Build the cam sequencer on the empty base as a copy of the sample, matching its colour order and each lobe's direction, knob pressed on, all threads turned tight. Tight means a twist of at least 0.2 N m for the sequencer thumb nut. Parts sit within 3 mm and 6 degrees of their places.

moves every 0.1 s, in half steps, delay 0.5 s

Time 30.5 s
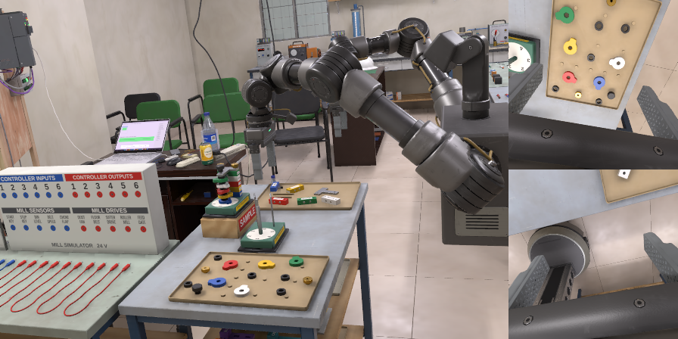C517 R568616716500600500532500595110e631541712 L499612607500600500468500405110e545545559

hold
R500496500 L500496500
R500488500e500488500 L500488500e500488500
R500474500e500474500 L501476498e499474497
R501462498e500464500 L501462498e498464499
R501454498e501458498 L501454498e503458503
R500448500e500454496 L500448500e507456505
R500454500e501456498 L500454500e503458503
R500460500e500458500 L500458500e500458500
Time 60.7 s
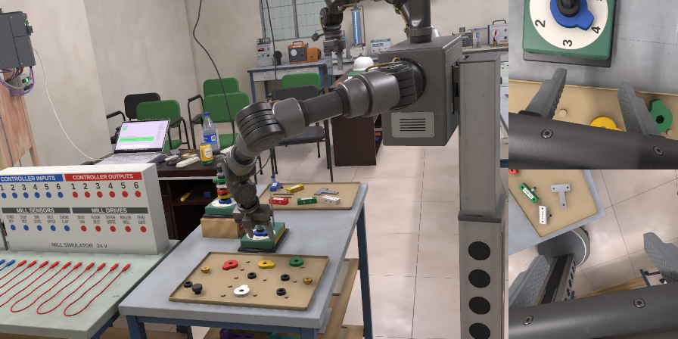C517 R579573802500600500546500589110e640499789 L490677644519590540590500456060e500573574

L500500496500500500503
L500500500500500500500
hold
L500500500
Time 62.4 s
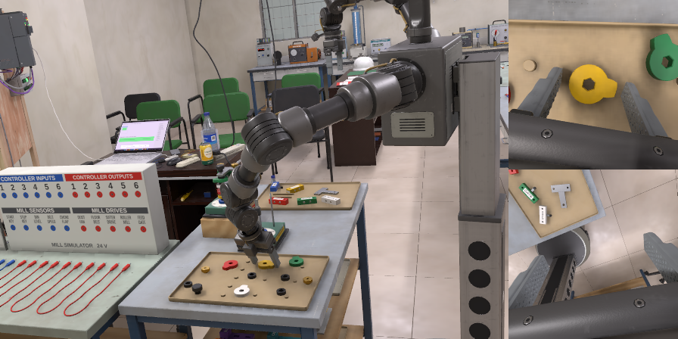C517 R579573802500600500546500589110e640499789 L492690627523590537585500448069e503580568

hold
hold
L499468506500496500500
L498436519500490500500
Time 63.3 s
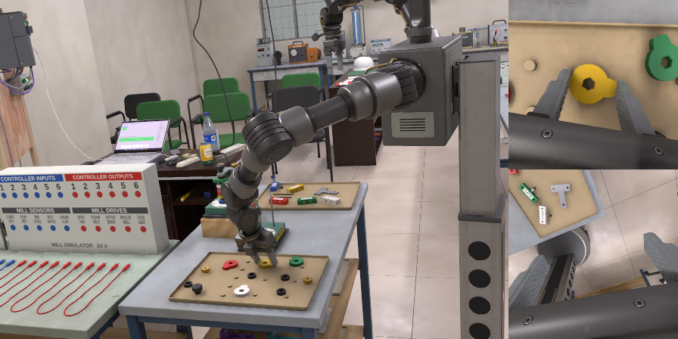C517 R579573802500600500546500589110e640499789 L492685628522590539587500450051e504576565

L494422580501462498500
L495428581501462498500
L497440577500462500500
L496458570499466502500e482476557
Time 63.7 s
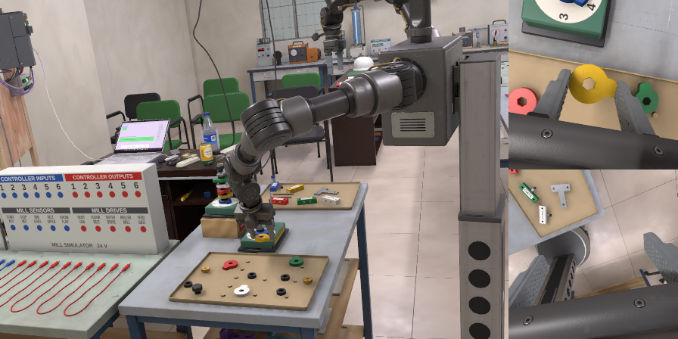C517 R579573802500600500546500589110e640499789 L491668642512590542596500472051e502569566

L497480557500472500500e484484556
L498496540502478501500
L499502523502488501500
L499504508500494500500
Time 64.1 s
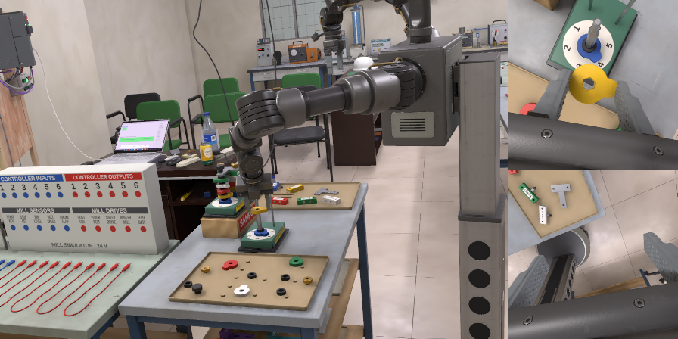C517 R579573802500600500546500589110e640499789 L490652659500590544600500500051e499563575

L499502502500498500500
hold
hold
L503502499
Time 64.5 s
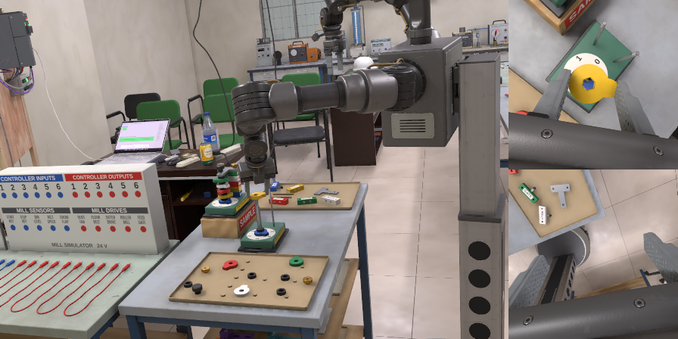C517 R579573802500600500546500589110e640500789 L490648671491590543598500519051e496561584

L503506499500502500500
L501516498
L500526500
L500532500
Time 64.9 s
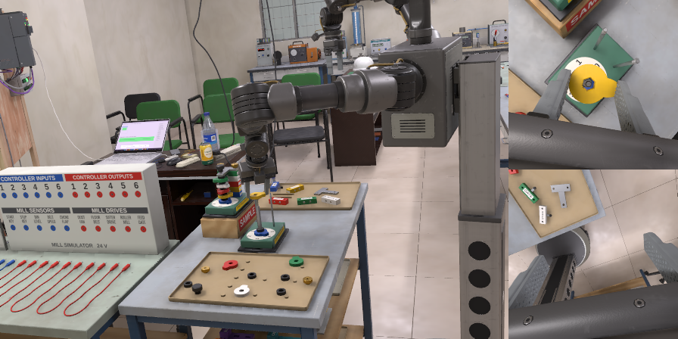C517 R579573802500600500546500589110e640499789 L490649671491590543598500521051e496561584

L500532500
L500536500
L500542500
L500552500
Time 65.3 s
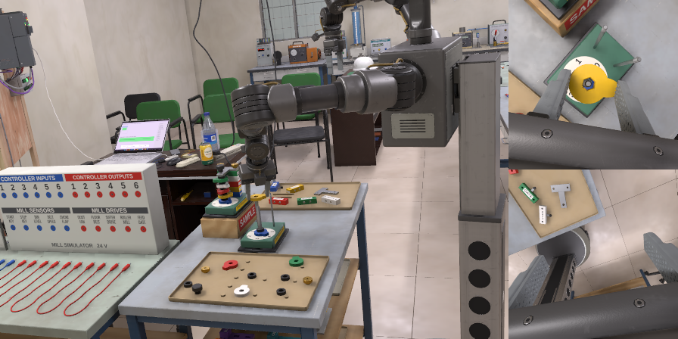C517 R579573802500600500546500589110e640499789 L490652671491590543598500520051e496564585

L500560500
L500560500
L500558500
L500542500e502520512
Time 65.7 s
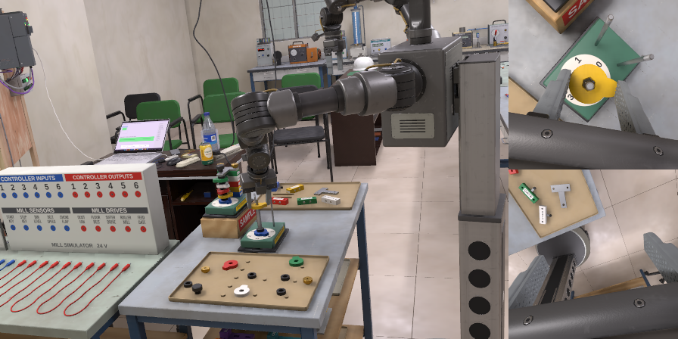C517 R579573802500600500546500589110e640499789 L490660671491590543598500520051e496569586

L500526500e500508509
L500510500e501506503
hold
hold
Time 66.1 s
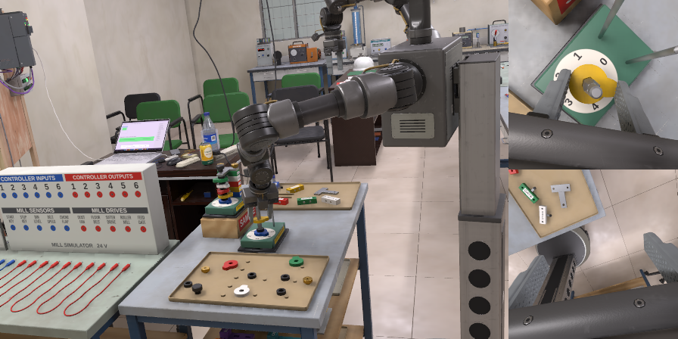C517 R579573802500600500546500589110e640499789 L490671671491590543598500520051e496576587

hold
L500500500500500500513
hold
hold
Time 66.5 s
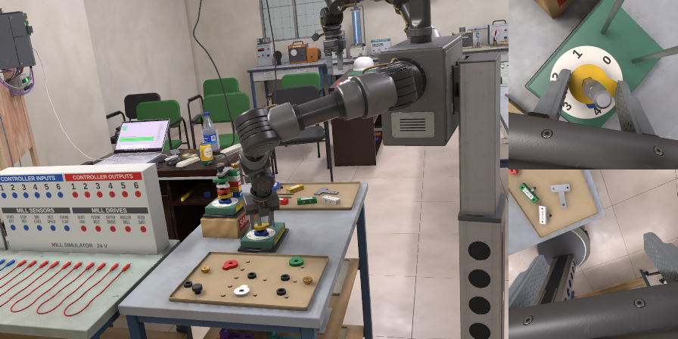C517 R579573802500600500546500589110e640499789 L490676671491590544598500520051e497579589

hold
L500500500
hold
L499488493
L498468480
L493468456500500500494
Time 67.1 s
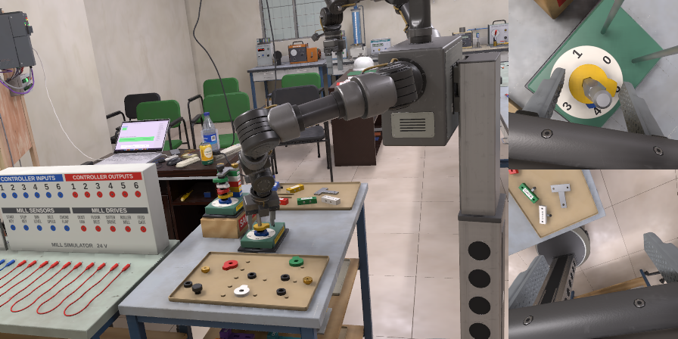C517 R579573802500600500546500589110e640499789 L490676671491590544598500520064e497579589

L490492424
L487512405498500499490
L485520398
L484520397501500498495e532496422
L485518400e534496426
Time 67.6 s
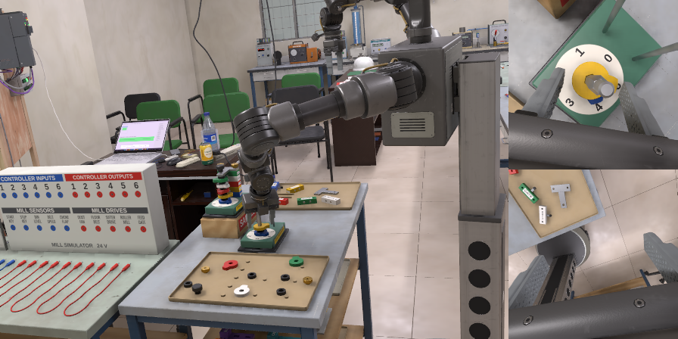C517 R579573802500600500546500589110e640499789 L489672668491589544598501520064e497576583

L485514400500500500496e537496429
L486514396e537494435
L486512402500498500497
L485510413
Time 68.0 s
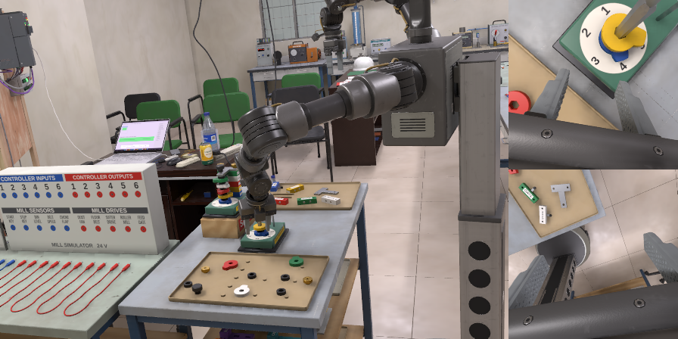C517 R579573802500600500546500589110e640499789 L487674651491590543598501520054e501576570

L491508431
L493506451
L495504472
hold
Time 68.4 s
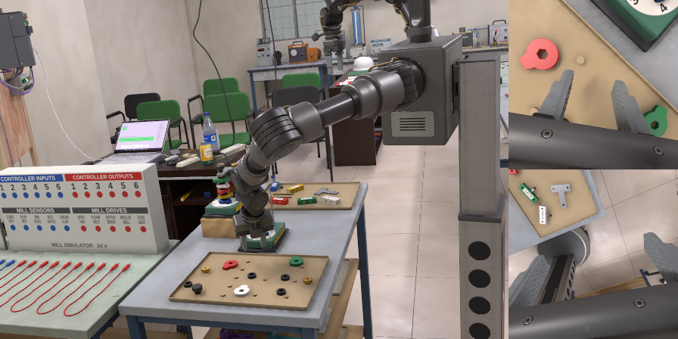C517 R579573802500600500546500589110e640499789 L482678626491590543598500520042e511574551

L501500498500500500497
L500500500500500500497
hold
hold
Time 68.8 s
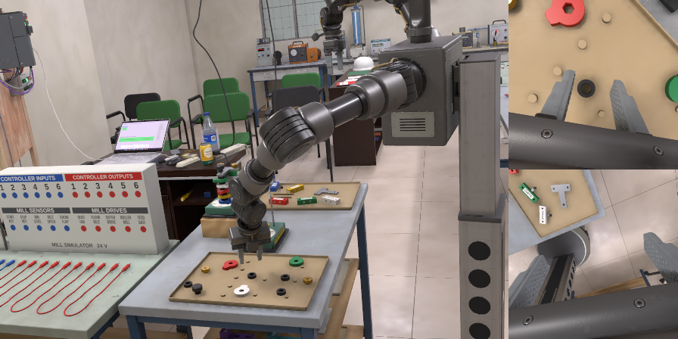C517 R579573802500600500546500589110e640499789 L480679612491590543598500521042e515574546

hold
L503524499
L503548499
L503550499
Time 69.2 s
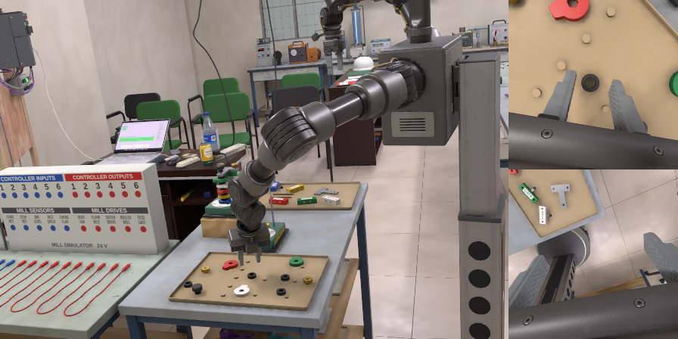C517 R579573802500600500546500589110e640499789 L480679612491590543598500521039e515574545

L500538500499500502500
L500522500
hold
hold
L502500501500500500470
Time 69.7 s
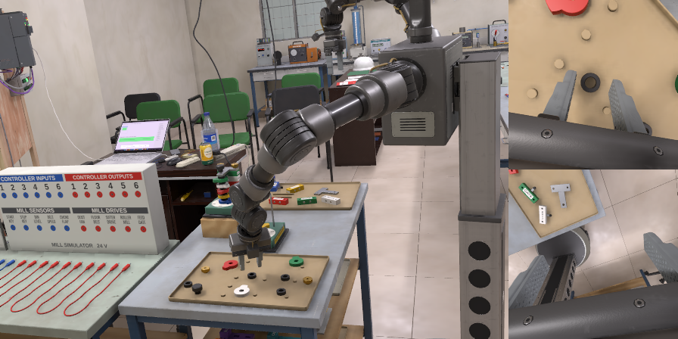C517 R579573802500600500546500589110e640499789 L480684611491590543598500521039e514577547

L500500500
hold
hold
hold
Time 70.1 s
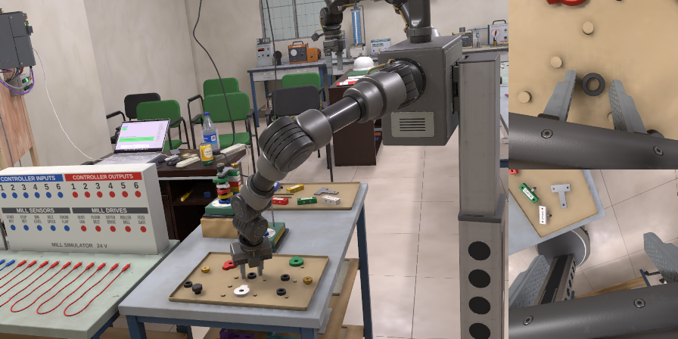C517 R579573802500600500546500589110e640499789 L480690611491590543598500521039e513580549

hold
hold
hold
L501472507500502500500
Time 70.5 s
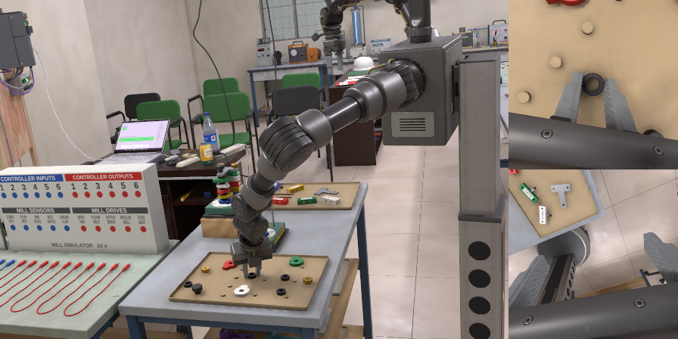C517 R579573802500600500546500589110e640499789 L480690611491590543598500521023e513580549

L504446517500504500500
L506436542498510499500e489462506
L510436568498518499500
L510438583500520500500
L510440583501520498500
L511442581501520498500
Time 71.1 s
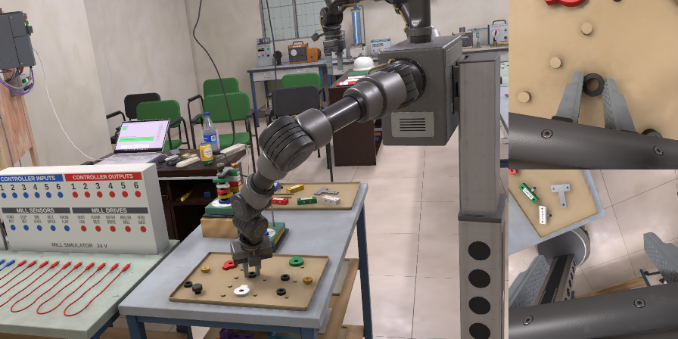C517 R579573802500600500546500589110e640499789 L480687612491590543598500520023e514579549

L509440580500520500500
L511440581500522500500
L511440581500520500500
L512442584500520500500
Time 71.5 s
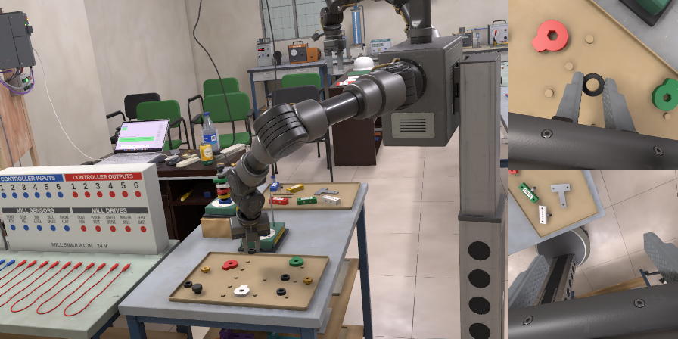C517 R579573802500600500546500589110e640499789 L483672627496590544600501508023e509571554

L513448582500520500500e473464567
L509458580500520500500
L510472572500520500500
L509488560500516500500
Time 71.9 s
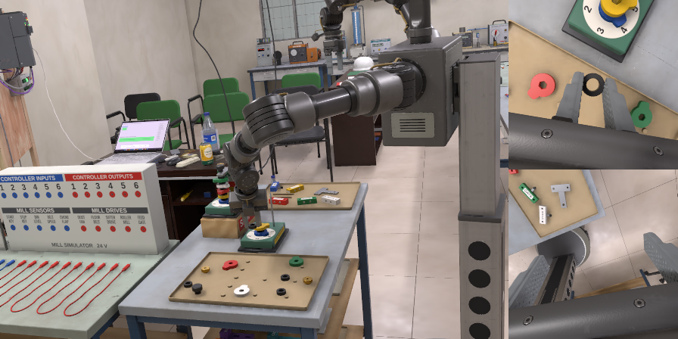C517 R579573802500600500546500589110e640499789 L485659644503590544600501492023e503565565

L505498548500512500500
L504504532500508500500
L503504519
hold
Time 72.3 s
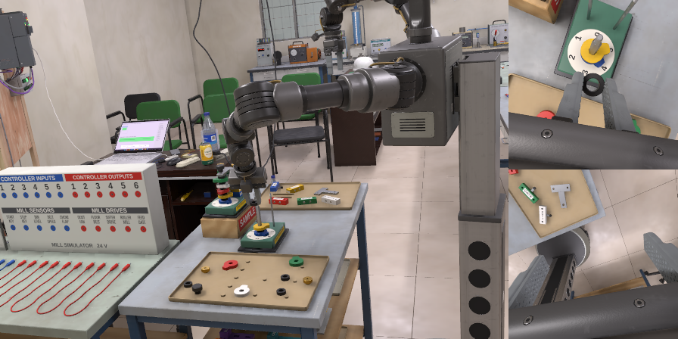C517 R579573802500600500546500589110e640499789 L488649661509590542597501477023e497559580

hold
hold
hold
L501502498501502498500
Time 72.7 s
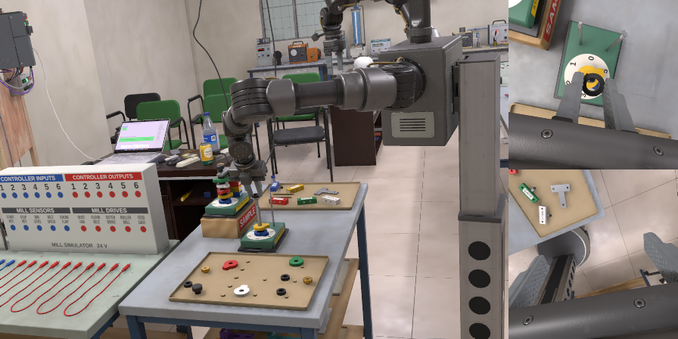C517 R579573802500600500546500589110e640499789 L489649671513590541595500469023e496559588

L501506498
L501516498
L500524500
L500528500
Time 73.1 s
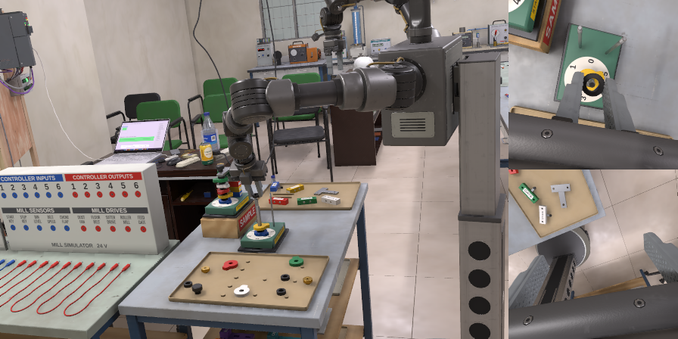C517 R579573802500600500546500589110e640499789 L489649671513590541595501470023e496559588

L500530500
L501534498
L498536499
L499544497
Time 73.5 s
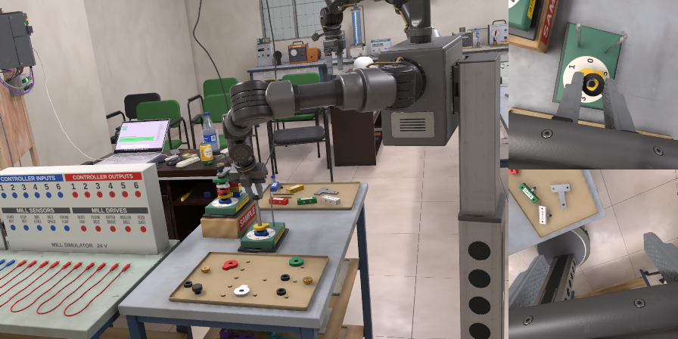C517 R579573802500600500546500589110e640499789 L489652671514590542595500469023e496561588

L501554498
L500556500
L502552501
L500538500
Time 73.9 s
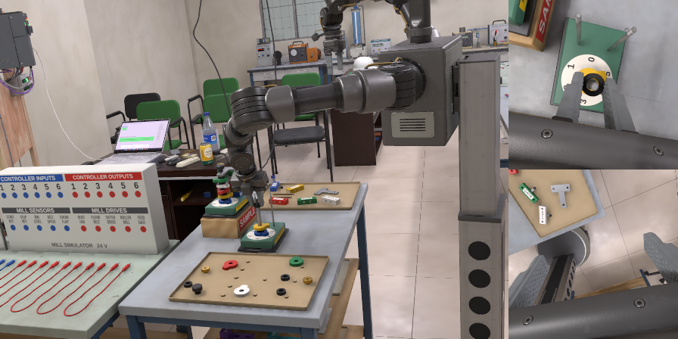C517 R579573802500600500546500589110e640499789 L489658671514590542595500469023e495565589

L500522500
L500508500
L500502500
hold
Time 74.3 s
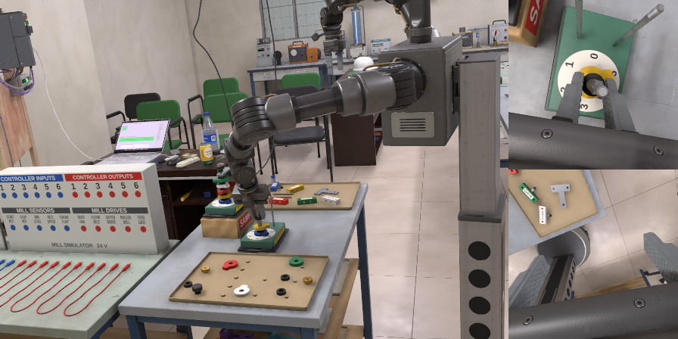C517 R579573802500600500546500589110e640499789 L489671671514590542595500468023e495573592

hold
L500500500500500500513
hold
hold
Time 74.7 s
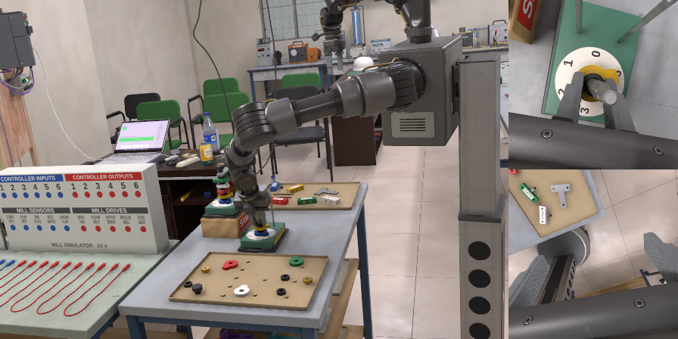C517 R579573802500600500546500589110e640499789 L489674671514590542595500469023e496576593

hold
L499494497
L494474489
L484464476500500500506
L469484452e503480468
